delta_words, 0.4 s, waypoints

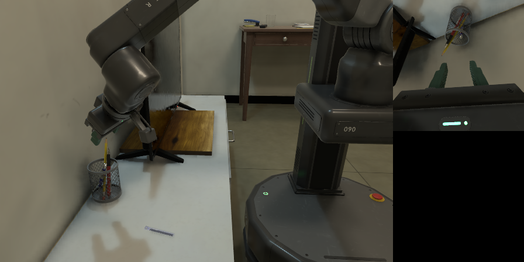R -215 261 610, -47 70 54, -57 22 -79, 44. Camera 481, 0 39 92, 100 1 0

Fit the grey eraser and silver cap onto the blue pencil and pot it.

R right 3 up 6 near 2 tipaway 0
